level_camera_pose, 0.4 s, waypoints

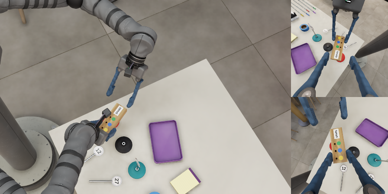R -77 1525 531, 28 86 42, 84 0 -54, 47. L -23 1473 636, -32 78 -54, -86 -1 50, 73. Camera 1649, 4 92 40, 100 -5 0
R481881383528586542584500446047 L494868409468578446414499550073

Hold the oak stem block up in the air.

R479881381525586544586500450037 L494871407469579447414500550073
